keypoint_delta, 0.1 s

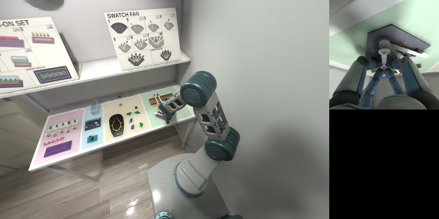R 25 687 577, 1 77 64, -69 -45 56, 13, tips 0 -18 156, 18 0 156, 0 14 155, -14 0 155. Base. Camera 726, 0 77 64, 100 0 0

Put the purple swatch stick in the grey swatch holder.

R500500500503502498497498503t500498500i503500500m500503501r498500500
